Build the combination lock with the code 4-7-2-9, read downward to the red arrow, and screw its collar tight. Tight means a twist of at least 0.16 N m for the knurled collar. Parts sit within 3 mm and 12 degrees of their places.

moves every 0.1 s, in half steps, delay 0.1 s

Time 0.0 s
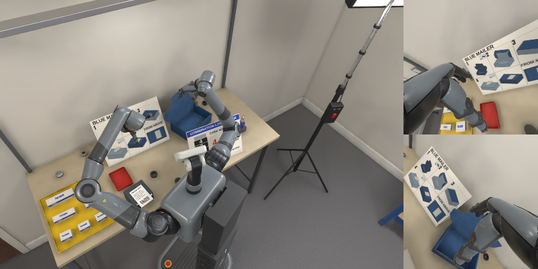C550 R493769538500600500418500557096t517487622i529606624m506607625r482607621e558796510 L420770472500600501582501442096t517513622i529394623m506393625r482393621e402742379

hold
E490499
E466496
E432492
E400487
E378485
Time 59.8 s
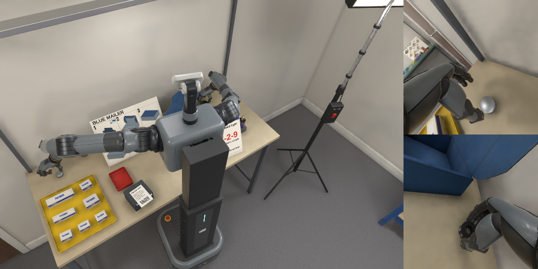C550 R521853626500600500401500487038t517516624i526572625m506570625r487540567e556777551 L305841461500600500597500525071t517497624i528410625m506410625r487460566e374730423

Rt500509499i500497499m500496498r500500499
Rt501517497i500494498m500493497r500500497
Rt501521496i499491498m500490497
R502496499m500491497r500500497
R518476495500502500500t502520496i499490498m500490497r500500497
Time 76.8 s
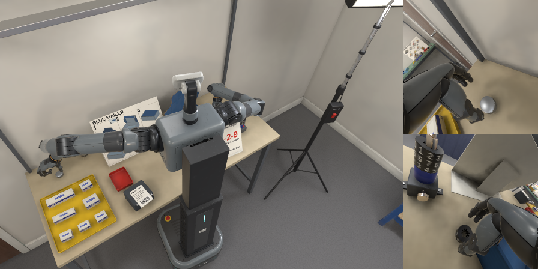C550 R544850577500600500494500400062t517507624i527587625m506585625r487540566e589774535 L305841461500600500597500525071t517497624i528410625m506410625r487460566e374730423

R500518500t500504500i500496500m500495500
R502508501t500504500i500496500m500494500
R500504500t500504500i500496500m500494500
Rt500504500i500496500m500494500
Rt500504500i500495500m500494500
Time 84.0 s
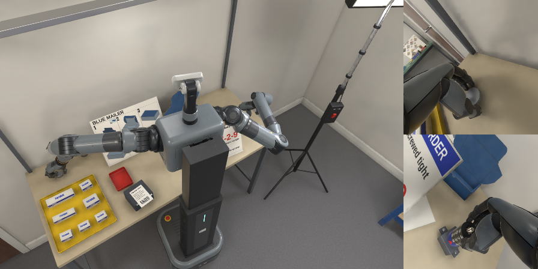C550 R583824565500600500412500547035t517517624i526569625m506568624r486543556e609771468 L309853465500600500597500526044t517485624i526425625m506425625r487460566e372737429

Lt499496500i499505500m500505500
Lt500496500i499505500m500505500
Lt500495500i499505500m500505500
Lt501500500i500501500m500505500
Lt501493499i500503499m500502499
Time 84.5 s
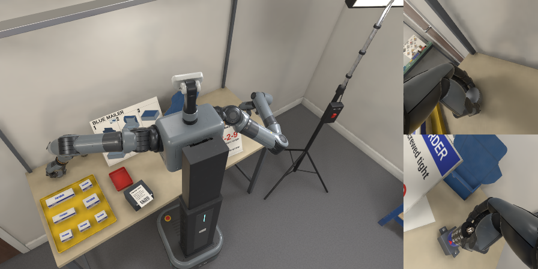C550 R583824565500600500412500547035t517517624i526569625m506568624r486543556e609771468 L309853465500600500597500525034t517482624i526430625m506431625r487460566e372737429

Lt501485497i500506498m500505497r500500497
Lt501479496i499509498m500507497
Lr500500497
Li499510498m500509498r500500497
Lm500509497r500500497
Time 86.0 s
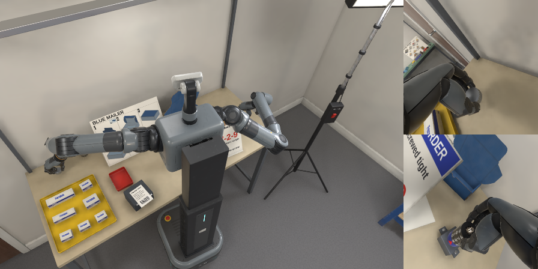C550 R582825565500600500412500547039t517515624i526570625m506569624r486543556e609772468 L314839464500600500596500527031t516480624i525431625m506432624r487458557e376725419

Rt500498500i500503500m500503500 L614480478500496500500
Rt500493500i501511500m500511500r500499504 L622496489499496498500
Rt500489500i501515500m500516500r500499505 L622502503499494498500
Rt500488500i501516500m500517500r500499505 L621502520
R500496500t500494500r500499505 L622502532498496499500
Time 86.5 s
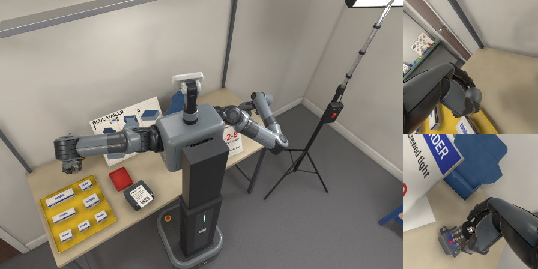C550 R583825565500600500412500547060t517507624i527584625m506583624r487542560e609772468 L344835462500600501595500531031t516480624i525431625m506432624r487458557e380720412

R502470501r500499505 L620502540498496499500
R500438500500494500500t500501500r500499504 L616502545500496500500
R498410499500472500500r500499503 L615502549500496500500e473536559
R498394499500450500500 L615502549501496498500
R493386502498440499500 L614500551499496498500
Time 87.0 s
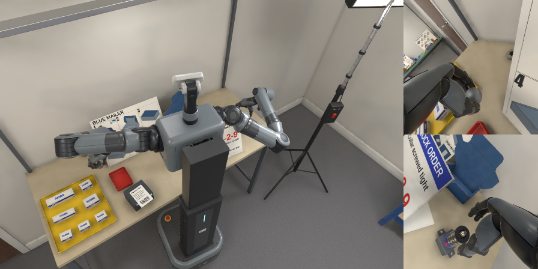C550 R583810564500600501406500535071t517503624i528590625m506590624r487540566e612767473 L376835474499600501594500534031t516480624i525432625m506432624r487458557e374728425

R485388502498436499500e523458573 L616502547498496499500
R462398495498436499500e519456574 L615500549500496500500
R435414488498436499500e513460572 L613500548500496500500
R409442483498436499500 L613502548500496500500
R393468480498436501500 L614502547501496498500
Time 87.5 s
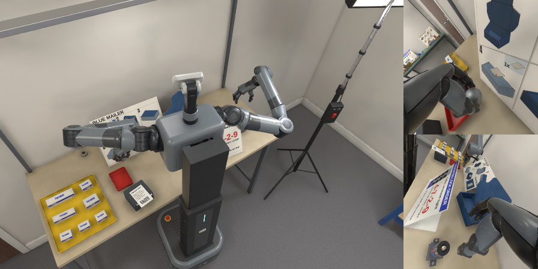C550 R573784562501600501403501477071t517503624i528590625m506590624r487540567e616757491 L407835487499600500593501538031t516480624i525432625m506432624r487458557e372746453

R387488481498436501500 L616504547501496498500e545548629
R385498480499436502500 L614510547t502481496r500499500e563522645
R385500480499436502500 L598524542500498500500e571510630
R389500479499438502500 L576536532500496500500e571504603
R416500482499454502500 L541532516e544500558
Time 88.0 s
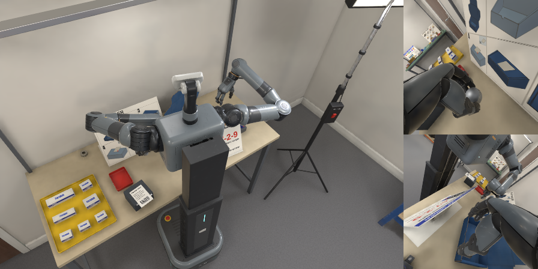C550 R543781557501600500432500427071t517503624i528590625m506590624r487540567e612743515 L435838499499600500591501541031t516480624i525432625m506432624r486457556e388754486

R443500488501472502500 L512522503e519500522
R457498490501480502500 L499516498e503498505
R461498489499480502500 L501514498e503502503
R466500495499480502500 L502514501e503504503
R466502497499480502500 L499516502
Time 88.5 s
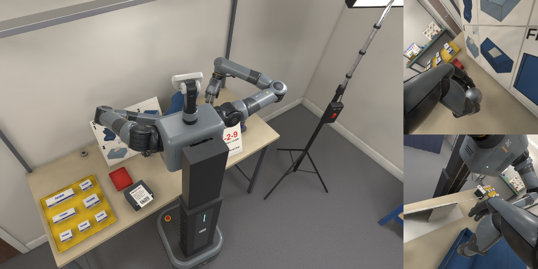C550 R529781553501600500454500411071t517503624i528591625m506590624r487540567e605727526 L438844500499600500591500542031t516480624i525432625m506432624r486457556e391755490

R450500494499474502500 L499520502
R429500488499462502500 L500524500
R416500487502456501500 L501526498
R413502486502454501500 L498522499
R417502485502456501500e409538572 L498518499
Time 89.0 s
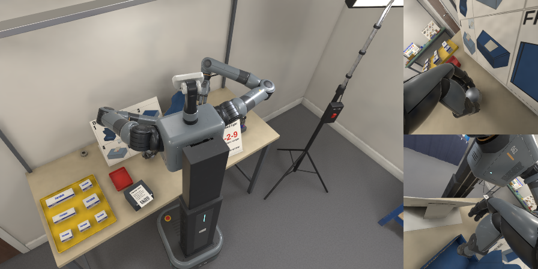C550 R512782551500600500485500401071t517503624i528591625m506590624r487540567e589749545 L439850500499600500591500541031t516480624i525432625m506432624r486457556e393758490

R435506486500470500500e432506549 L498512499
R459510491500484500500e461490528 L501508498
R483508495
R499502498501498502500
hold
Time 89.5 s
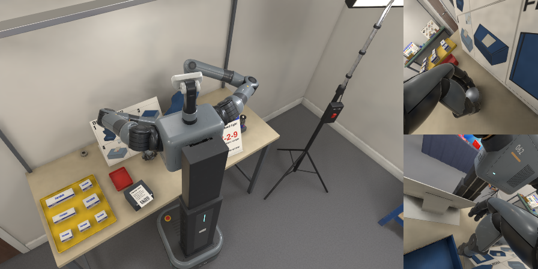C550 R499783548500600500505500400071t517503624i528591625m506590624r487540567e578749553 L438853500500600500591500542031t516480624i525432625m506432624r486457556e393759490

hold
hold
hold
hold
L501500498
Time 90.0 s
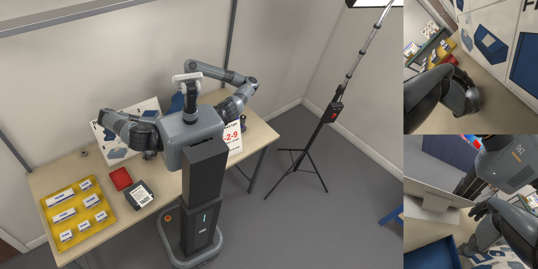C550 R500783548500600500505500400071t517503624i528591625m506590624r487540567e579749553 L438853500500600500591500542031t516480624i525432625m506432624r486457556e393759490

hold
R500500500 L498502499
hold
Lt503482496m500507498
Lt501491498i500504499m500504499
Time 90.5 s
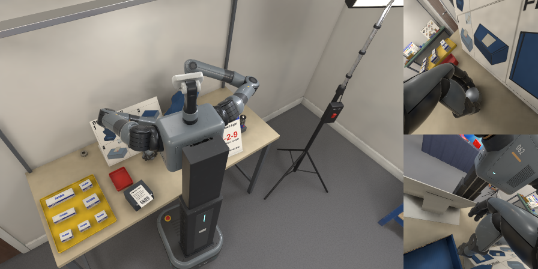C550 R500783548500600500505500400071t517503624i528591625m506590624r487540567e579749553 L438853500500600500591500542031t516480624i525432625m506432624r486457556e393759490

Lt499500500i500499500m500500501
L500500500t500501500m500499500
Lt500501500i500498500m500498500
Lt500502500i500498500m500498499
Lt500503500i500497500m500497500
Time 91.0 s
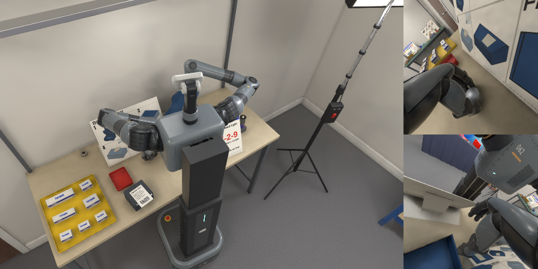C550 R500783548500600500505500400071t517503624i528591625m506590624r487540567e579749553 L438853500500600500591500542036t516482624i526429625m506430625r486457556e393759490

Lt500508500i501491500m500490500r500502504
Lt501512500i501486500m500485500r500503506
Lt501514500i502484500m500483500r500502507
Lt500508500r500500506
Lt500504500r500500504
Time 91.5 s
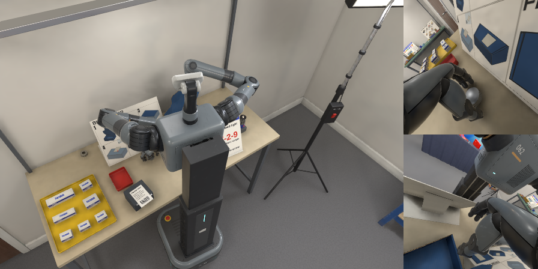C550 R500783548500600500505500400071t517503624i528591625m506590624r487540567e579749553 L438853500500600500591500542068t517496624i527412625m506411625r487460564e393759490

hold
Lr500500501
Lr500500501
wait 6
L500478500500498500500
L500446500500496500500
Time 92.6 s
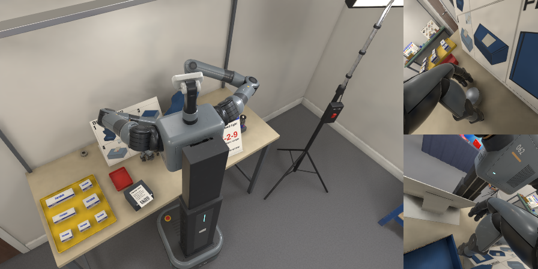C550 R500783548500600500505500400071t517503624i528591625m506590624r487540567e579749553 L438851500500600500591500542071t517497624i527410625m506410625r487460567e393758490

L496414499500492500500
L490394497500486500500e473420494
R483498487 L467394493500484500500e463406477
R459498468 L437408488498484499500
R432496448500502500500 L407436482498482499500
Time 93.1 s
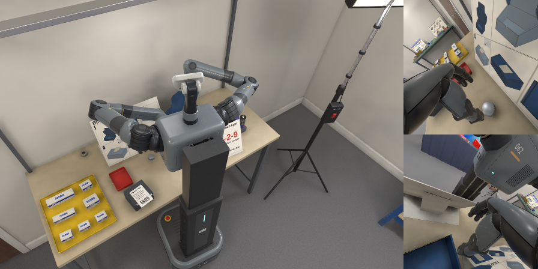C550 R496783545500600500505500400071t517503624i528591625m506590624r487540567e576751554 L431826499500600501585500552071t517497624i527410625m506410625r487460567e383739483

R411494433500504500500 L388466477498482499500
R402496427500504500500 L379488472500482500500
R403496425 L380496468500482500500
R407506426499504502500e406514517 L384500461499482502500
R410520429e408514509 L389500450499484502500
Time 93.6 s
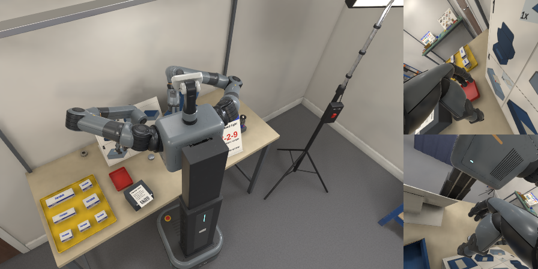C550 R472783526501600501502501400071t517503624i528591625m506590624r487540567e552756561 L400821491500600500575499566071t517497624i527410625m506410625r487460567e373727453

R417542433499504502500e415520501 L397500438499484502500
R424566439499504502500 L405500425500484500500
R437588451499504502500 L410498414500482500500
R450602463499504502500 L415498410499482502500
R459608470499504502500 L426500415499484502500
